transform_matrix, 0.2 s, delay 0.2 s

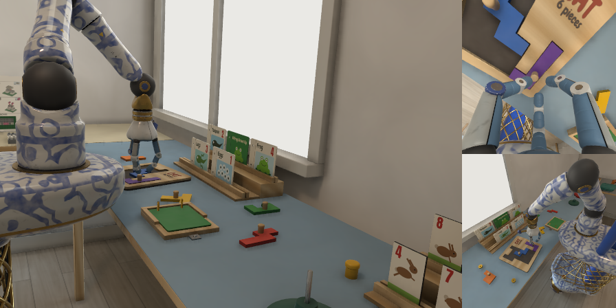R 364 223 800, 0 1 -100, 22 -97 -1, 27, tips 0 -21 146, 19 11 147, -19 10 146. Base. Camera -138 -970 1127, 56 80 -21, 82 -56 6
matrix: 0.974 0.225 0.002 0.364 0.225 -0.974 0.011 0.223 0.005 -0.010 -1.000 0.800; gripper: 0.027; thumb: 0.000 -0.021 0.146; index: 0.019 0.011 0.147; middle: -0.019 0.010 0.146
base: 0.000 0.000 0.000

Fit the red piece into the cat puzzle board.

matrix: 0.984 0.179 -0.001 0.382 0.179 -0.984 0.005 0.127 0.000 -0.005 -1.000 0.829; index: 0.018 0.011 0.146; middle: -0.020 0.011 0.146
